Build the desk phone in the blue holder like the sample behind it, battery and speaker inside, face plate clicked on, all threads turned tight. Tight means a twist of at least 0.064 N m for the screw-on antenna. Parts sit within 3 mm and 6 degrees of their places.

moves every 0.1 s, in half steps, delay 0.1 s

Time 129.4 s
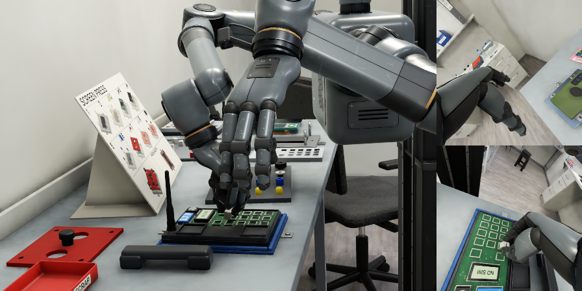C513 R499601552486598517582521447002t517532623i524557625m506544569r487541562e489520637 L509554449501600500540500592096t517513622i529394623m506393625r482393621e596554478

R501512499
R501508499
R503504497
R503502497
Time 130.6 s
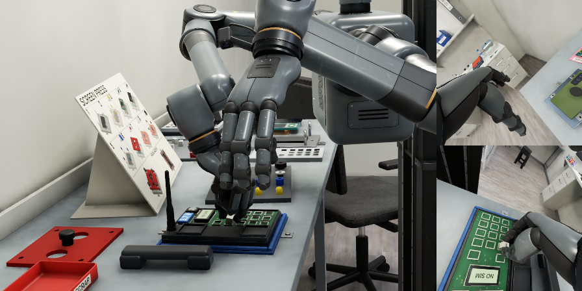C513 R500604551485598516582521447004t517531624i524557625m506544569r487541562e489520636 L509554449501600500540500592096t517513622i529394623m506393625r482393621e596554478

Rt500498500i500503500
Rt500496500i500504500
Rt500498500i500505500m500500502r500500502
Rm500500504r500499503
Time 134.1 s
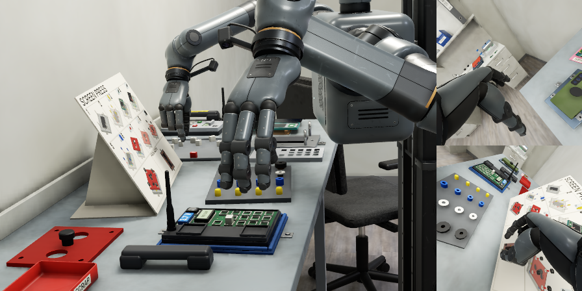C513 R469587670504600505466506406015t517524624i525568625m506544575r487540566e551510721 L509553449501600500540500592096t517513622i529394623m506393625r482393621e596554478

R512500630499544501500
R517500631497542503500e566510498
R521500630497542503500
R524500630499542504500
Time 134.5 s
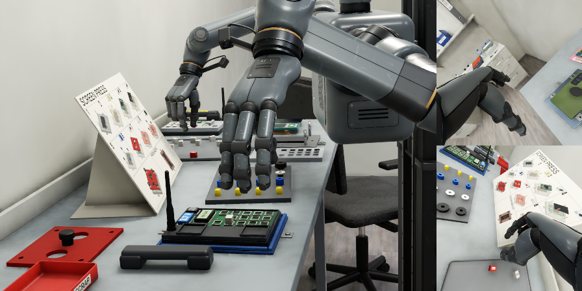C513 R472587699503600501438503422015t517524624i525568625m506544575r487540566e567511721 L509554449501600500540500592096t517513622i529394623m506393625r482393621e596554478

R527500630499542504500
R529500630499542504500
R528500628500542503500
R528502628500542503500e516508498
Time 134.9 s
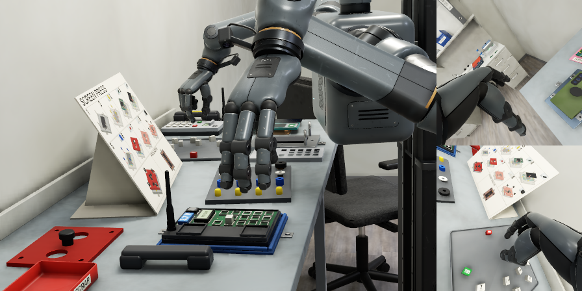C513 R477587727500600498417499445015t517524624i525568625m506544575r487540566e576512720 L509554449501600500540500592096t517513622i529394623m506393625r482393621e596554478

R526510619500538503500
R523520607501534504500
R518534582503526503500
R510542552501518501500
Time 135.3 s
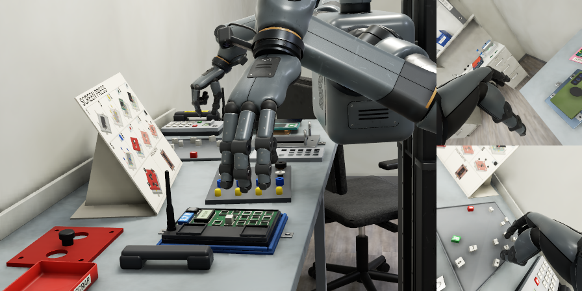C513 R483589753497600498404497471015t517524624i525568625m506544575r487540566e578513720 L509553449501600500540500592096t517513622i529394623m506393625r482393621e596554478

R506548525501510501500
R503546511
R500528503
R500510500
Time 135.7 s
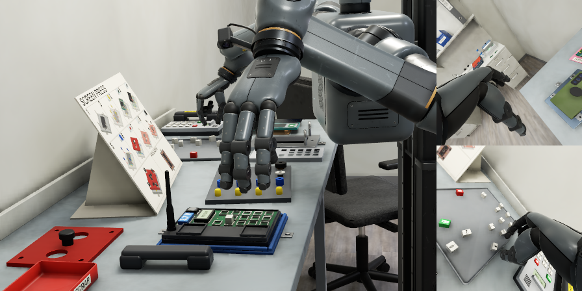C513 R485598760496600499402496479015t517524624i525568625m506544575r487540566e573514721 L509554449501600500540500592096t517513622i529394623m506393625r482393621e596554478

hold
hold
hold
hold
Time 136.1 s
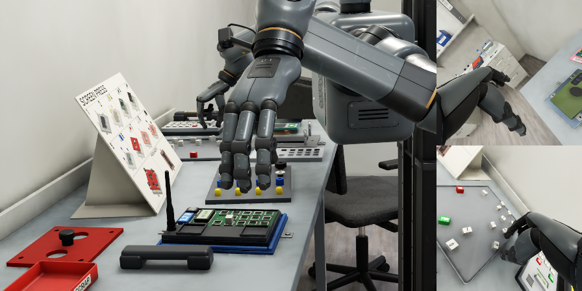C513 R485600760496600499402496479015t517524624i525568625m506544575r487540566e573514721 L509554449501600500540500592096t517513622i529394623m506393625r482393621e596554478

hold
hold
hold
R501500499
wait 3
R500514492
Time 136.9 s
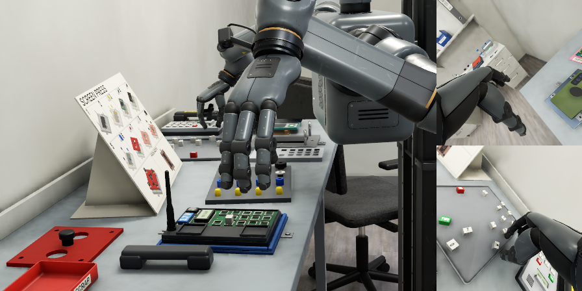C513 R485600760496600499402496479015t517524624i525568625m506544575r487540566e573514721 L509554449501600500540500592096t517513622i529394623m506393625r482393621e596554478

R498526484
R498528484
R501526490
R501522496
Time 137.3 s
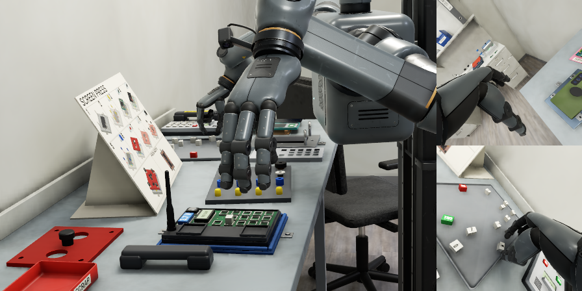C513 R484605758496600499402496479015t517524624i525568625m506544575r487540566e572514721 L509554449501600500540500592096t517513622i529394623m506393625r482393621e596554478

R500518500
R500512500
hold
hold
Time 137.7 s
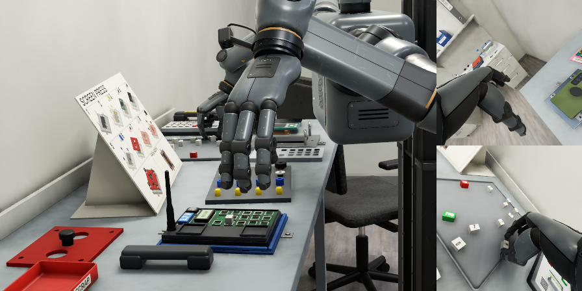C513 R485608757496600499402496479015t517524624i525568625m506544575r487540566e570514722 L509554449501600500540500592096t517513622i529394623m506393625r482393621e596554478

Rt500504500i500498500
Rt500506500i499495500
Rt500506500
Rt500505500i499495500
Rt500505500i499495500
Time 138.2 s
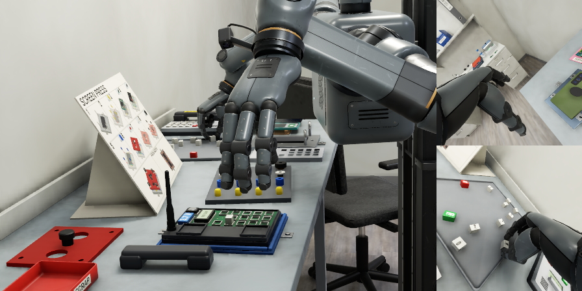C513 R485608757496600499402496479008t517529624i525564625m506544575r487540566e570514722 L509554449501600500540500592096t517513622i529394623m506393625r482393621e596554478

Rt500505500i499495500
Rt501501499i500498499
Rt501504498i500496498m500500498r500500498
R500500500m500500497r500500497
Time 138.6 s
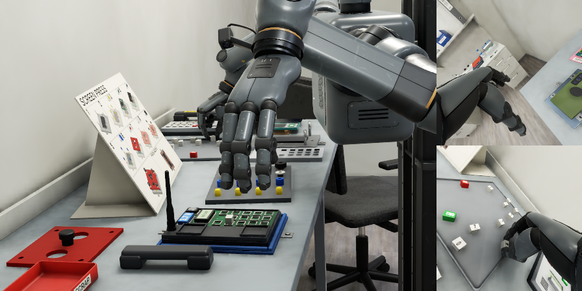C513 R485608757496600499402496479005t517531624i525561625m506544575r487540566e570514722 L509554449501600500540500592096t517513622i529394623m506393625r482393621e596554478

Rt501506499i500495499
Rm500500497r500500497
hold
hold
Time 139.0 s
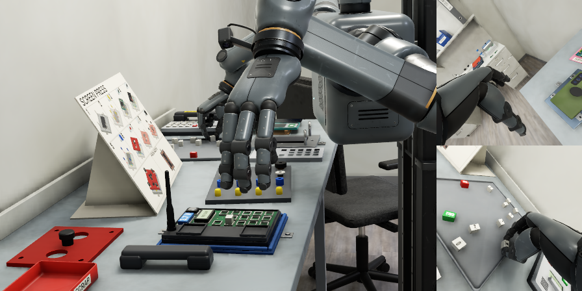C513 R485608757496600499402496479004t517532623i525561625m506544571r487540563e570514722 L509554449501600500540500592096t517513622i529394623m506393625r482393621e596554478

R500480500t500505499m500500498r500501499
R500456500
R499432499
R499412499
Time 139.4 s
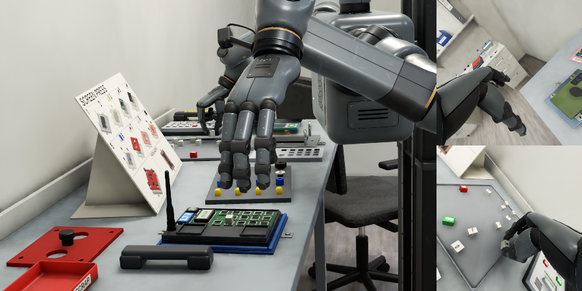C513 R485602757496600499402496479004t516532624i525561625m506544569r487541561e572514721 L509554449501600500540500592096t517513622i529394623m506393625r482393621e596554478

R500392500
R500376500
R497368500e530498490
R494370494499498499500e517502494
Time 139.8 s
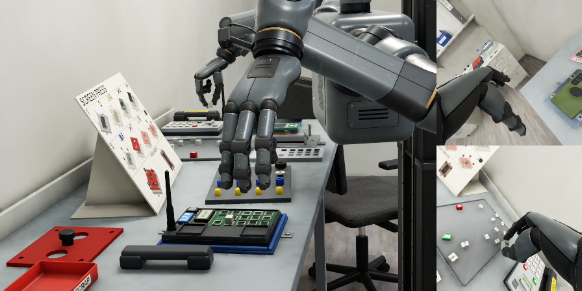C513 R485578757496600500402496479004t516532624i525561625m506544569r487541561e581512718 L509554449501600500540500592096t517513622i529394623m506393625r482393621e596554478

R480380475
R463400449499498499500
R444434420497496497500
R431468399497494494500t502504499
